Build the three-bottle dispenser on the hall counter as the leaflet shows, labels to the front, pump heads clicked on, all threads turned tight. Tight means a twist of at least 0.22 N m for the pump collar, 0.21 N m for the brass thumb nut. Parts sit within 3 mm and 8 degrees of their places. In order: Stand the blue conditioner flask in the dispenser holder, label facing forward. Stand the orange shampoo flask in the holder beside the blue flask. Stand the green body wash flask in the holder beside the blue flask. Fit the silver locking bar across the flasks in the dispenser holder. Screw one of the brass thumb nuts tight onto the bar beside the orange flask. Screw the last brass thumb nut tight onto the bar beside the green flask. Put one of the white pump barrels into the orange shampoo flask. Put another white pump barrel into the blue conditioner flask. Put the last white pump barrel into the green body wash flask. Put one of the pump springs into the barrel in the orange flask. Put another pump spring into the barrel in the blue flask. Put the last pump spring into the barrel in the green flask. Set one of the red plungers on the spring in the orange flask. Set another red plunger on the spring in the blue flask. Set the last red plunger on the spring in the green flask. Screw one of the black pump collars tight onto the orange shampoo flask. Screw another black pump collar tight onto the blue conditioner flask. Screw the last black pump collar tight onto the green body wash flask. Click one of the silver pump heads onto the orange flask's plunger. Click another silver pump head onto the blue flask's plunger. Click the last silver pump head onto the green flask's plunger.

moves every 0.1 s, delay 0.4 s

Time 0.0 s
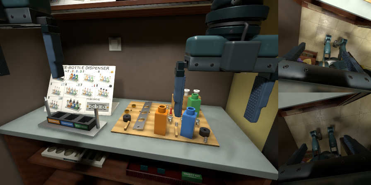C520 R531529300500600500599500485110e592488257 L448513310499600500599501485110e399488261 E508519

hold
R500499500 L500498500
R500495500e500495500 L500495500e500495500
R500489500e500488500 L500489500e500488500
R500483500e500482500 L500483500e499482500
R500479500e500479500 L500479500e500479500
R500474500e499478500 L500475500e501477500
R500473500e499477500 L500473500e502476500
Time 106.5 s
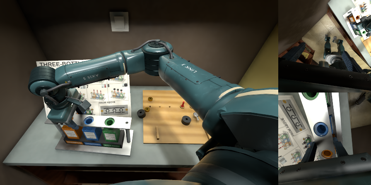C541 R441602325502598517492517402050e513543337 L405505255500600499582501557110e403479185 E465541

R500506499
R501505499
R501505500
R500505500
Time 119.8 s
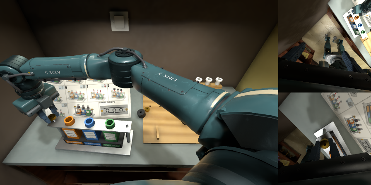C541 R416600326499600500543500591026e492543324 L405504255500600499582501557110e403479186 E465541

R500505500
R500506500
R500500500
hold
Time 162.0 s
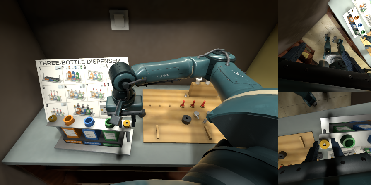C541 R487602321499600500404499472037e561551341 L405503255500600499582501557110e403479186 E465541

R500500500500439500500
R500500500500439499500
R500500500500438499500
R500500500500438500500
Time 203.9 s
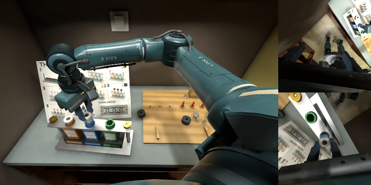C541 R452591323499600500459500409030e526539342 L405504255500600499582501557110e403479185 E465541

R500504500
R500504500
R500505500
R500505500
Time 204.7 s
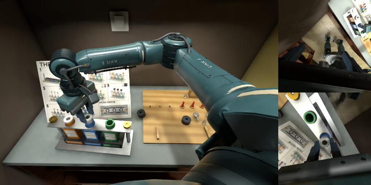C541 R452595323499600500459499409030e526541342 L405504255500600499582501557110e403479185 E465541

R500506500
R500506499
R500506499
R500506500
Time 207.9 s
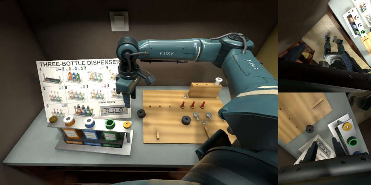C541 R493593343499600500463500407044e567540340 L405504255500600500582501557110e403479185 E465541

R562500528500498500500
R561500528500498499500
R562501528500498499500
R562501528500498500500
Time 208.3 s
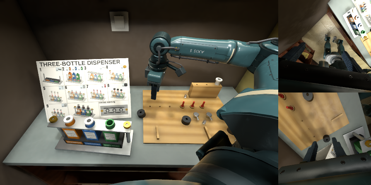C541 R522593356499600500466499406044e592540326 L405504255500600500582501557110e403479185 E465541

R562500528500498500500
R561500528500497499500
R562500528
R561501528500498500500
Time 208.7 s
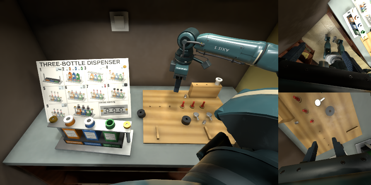C541 R548593368499600500469499405044e603540315 L405504255500600500582501557110e403479185 E465541

R562500529500498500500
R561500528
R558500527500498499500
R551501524500498499500
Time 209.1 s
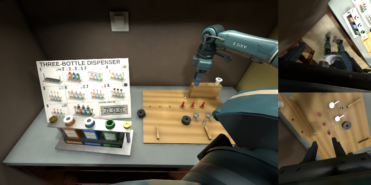C541 R574593379499600499471499404044e606539311 L405504255500600500582501557110e403479185 E465541

R543502521500498499500
R531505515
R519507510501499499500
R508505506e494498506 Le500500500
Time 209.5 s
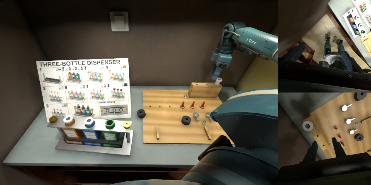C541 R596593389499600499473499404044e605539314 L405504255500600500582501557110e403479185 E465541

R502502503
hold
hold
hold
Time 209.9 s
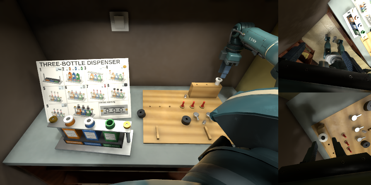C541 R608596395499600499475499403044e599541320 L405504255500600500582501557110e403479185 E465541

R501510500
R501520501
R501522501
R500517501
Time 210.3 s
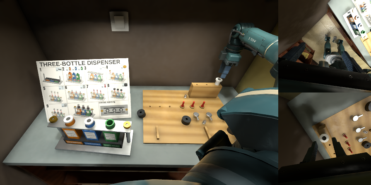C541 R608595395500600500475500403044e599540320 L405504255500600499582501557110e403479185 E465541

R500510500
hold
hold
R500500500500499501481
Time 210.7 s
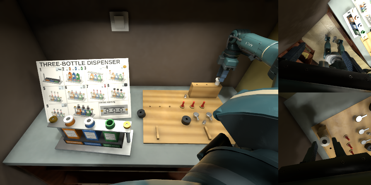C541 R608603396500600500475500403044e598541321 L405504255500600499582501557110e403479185 E465541

hold
R500500500500500500500
hold
hold
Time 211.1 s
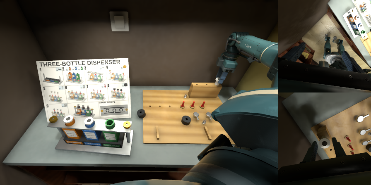C541 R608604396499600500475500403044e598542321 L405504255500600499582501557110e403479185 E465541

hold
R500485500
R500468500
R500451500
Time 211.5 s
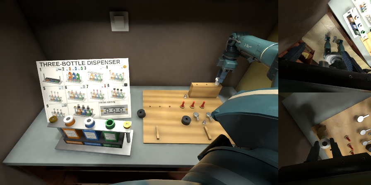C541 R608604396499600500475500403031e598542321 L405504255500600499582501557110e403479185 E465541

R500441500
R500440500
R498446500
R492461497
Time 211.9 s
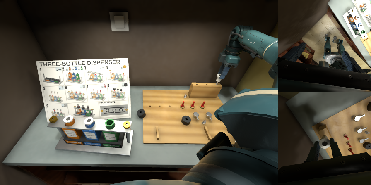C541 R608593396499600500476500403031e598540321 L405504255500600499582501557110e403479185 E465541

R484477492
R469490484
R455497477
R446501471
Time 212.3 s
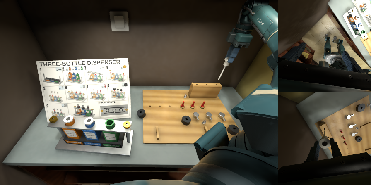C541 R607571395499600500476500403031e596535323 L405504255500600499582501557110e403479185 E465541

R440501468
R439501467
R440501468
R439500468
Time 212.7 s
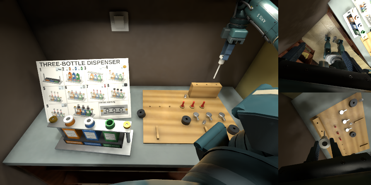C541 R590568386500600501476501403031e603538316 L405504255500600499582501557110e403479185 E465541

R438500468
R439501468500500501500
R439501468
R439500468e483495517
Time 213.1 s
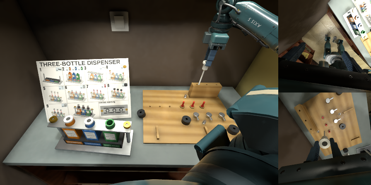C541 R569568375500600500476500403031e605538313 L405504255500600499582501557110e403479185 E465541

R438500468e478492521
R438500468e474490524
R438500468
R439498468
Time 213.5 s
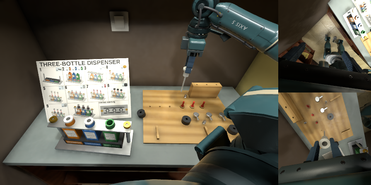C541 R541568360500600500476500403031e600537319 L405505255499600499582501557110e403479185 E465541

R439497468500500501500
R440497469
R439497468
R440497468e443485519
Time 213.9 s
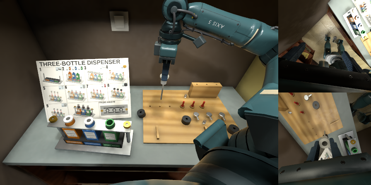C541 R519568348500600500476500403030e591534326 L405504255500600499582501557110e403479185 E465541

R442496469
R449497473
R458500478
R471505485
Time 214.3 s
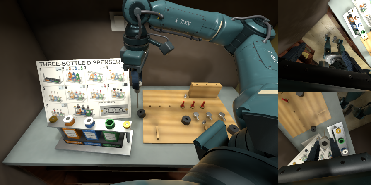C541 R491566333500600500476500403030e565528339 L405504255499600499582501557110e403479185 E465541

R482508490500500501500
R491506495
hold
hold
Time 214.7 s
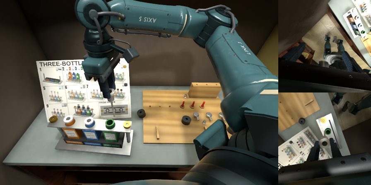C541 R474566323500600500476500403030e546525342 L405504255500600499582501557110e403479185 E465541

hold
hold
R501516500
R502533500
R502544500
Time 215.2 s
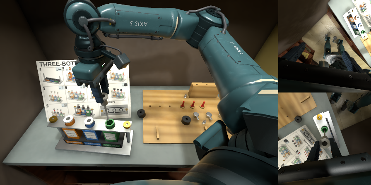C541 R471568322499600500475500403030e544525342 L405504255500600499582501557110e403479185 E465541

R501545500
R500538500
R500528500
R500514500
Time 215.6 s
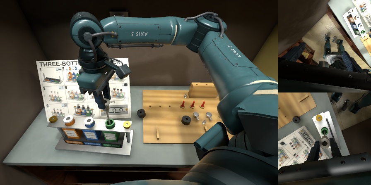C541 R472577322499600500475500403030e544528343 L405504255500600499582501557110e403479185 E465541

R500505500
hold
hold
hold
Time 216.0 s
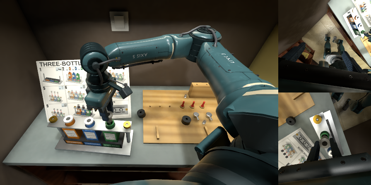C541 R472591322499600500475500403030e545537343 L405504255500600499582501557110e403479185 E465541

R500501500
R500503500
R500505500
R500505500
R500504500
R500504500
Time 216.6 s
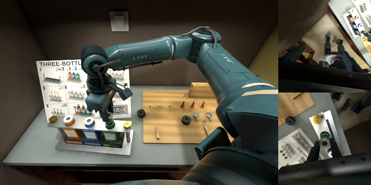C541 R472592322499600500475500403030e545537343 L405504255500600499582501557110e403479185 E465541

R500504500
R500505500e500499500
R500500500
hold
